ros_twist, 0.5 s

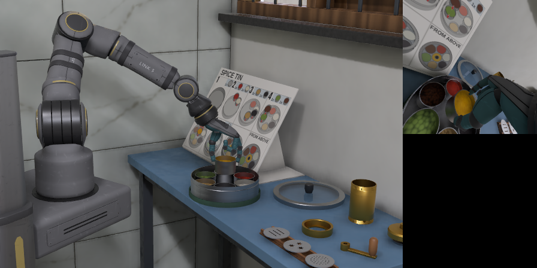R 462 -172 902, 0 1 -100, 54 -84 0, 35, tips 13 7 104, 12 71 105, 5 38 53. Base. Camera -802 -1004 1384, 78 56 -27, 59 -81 1

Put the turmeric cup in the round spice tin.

twist: {linear: {x: -0.001, y: 0.000, z: -0.084}, angular: {x: -0.02, y: -0.02, z: 0.03}}
gripper: {position: 0.020}
thumb: {thumb_x: 0.000, thumb_y: 0.000, thumb_z: 0.000}
index: {index_x: 0.000, index_y: 0.000, index_z: 0.000}
middle: {middle_x: 0.000, middle_y: 0.000, middle_z: 0.000}
cmd_vel: {linear: {x: 0.000, y: 0.000}, angular: {z: 0.000}}
